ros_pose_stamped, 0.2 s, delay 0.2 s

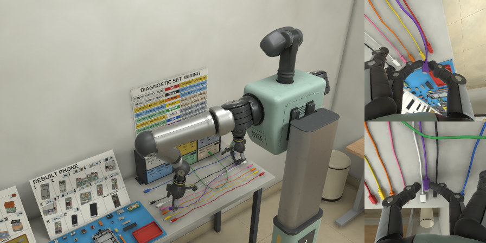R 445 -149 35, 1 0 -100, 100 6 1, 15, tips 0 -18 144, 23 101 131, 0 14 145, -23 102 129. L 306 390 84, 9 16 -98, -87 49 0, 9, tips 0 15 144, 23 -78 145, 0 -12 146, -23 -79 145. Base. Camera -779 1056 1299, 72 -48 -50, -57 -82 -3
right_pose: {position: {x: 0.4449, y: -0.1488, z: 0.0347}, orientation: {x: 0.687, y: 0.727, z: 0.001, w: 0.004}}
right_gripper: {position: 0.0147}
right_thumb: {thumb_x: 0.0000, thumb_y: -0.0182, thumb_z: 0.1438}
right_index: {index_x: 0.0230, index_y: 0.1005, index_z: 0.1305}
right_middle: {middle_x: 0.0000, middle_y: 0.0142, middle_z: 0.1449}
right_ring: {ring_x: -0.0230, ring_y: 0.1023, ring_z: 0.1295}
left_pose: {position: {x: 0.3063, y: 0.3902, z: 0.0843}, orientation: {x: -0.505, y: 0.858, z: 0.047, w: 0.081}}
left_gripper: {position: 0.0090}
left_thumb: {thumb_x: 0.0000, thumb_y: 0.0151, thumb_z: 0.1441}
left_index: {index_x: 0.0230, index_y: -0.0780, index_z: 0.1449}
left_middle: {middle_x: 0.0000, middle_y: -0.0115, middle_z: 0.1464}
left_ring: {ring_x: -0.0230, ring_y: -0.0786, ring_z: 0.1449}
base: {forward: 0.0000, left: 0.0000, turn_left: 0.000}

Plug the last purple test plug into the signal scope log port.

right_pose: {position: {x: 0.4443, y: -0.1483, z: 0.0177}, orientation: {x: 0.685, y: 0.728, z: 0.001, w: 0.004}}
right_gripper: {position: 0.0225}
right_thumb: {thumb_x: 0.0000, thumb_y: -0.0210, thumb_z: 0.1447}
right_index: {index_x: 0.0230, index_y: 0.1024, index_z: 0.1288}
right_middle: {middle_x: 0.0000, middle_y: 0.0194, middle_z: 0.1466}
right_ring: {ring_x: -0.0230, ring_y: 0.1037, ring_z: 0.1278}
left_pose: {position: {x: 0.3064, y: 0.3903, z: 0.0842}, orientation: {x: -0.505, y: 0.858, z: 0.046, w: 0.082}}
left_gripper: {position: 0.0004}
left_thumb: {thumb_x: 0.0000, thumb_y: -0.0080, thumb_z: 0.1322}
left_index: {index_x: 0.0230, index_y: -0.0779, index_z: 0.1449}
left_middle: {middle_x: 0.0000, middle_y: 0.0240, middle_z: 0.1241}
left_ring: {ring_x: -0.0230, ring_y: -0.0785, ring_z: 0.1449}
